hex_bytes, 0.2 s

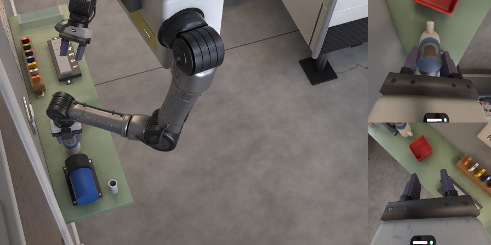R -352 1617 1262, -24 71 -67, -94 0 34, 46. L -343 1698 986, 0 100 0, 98 0 18, 48. Base. Camera 1803, 2 85 52, 100 -2 0

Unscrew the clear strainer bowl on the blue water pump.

80080080080080080082A80080080080580635296E800800800
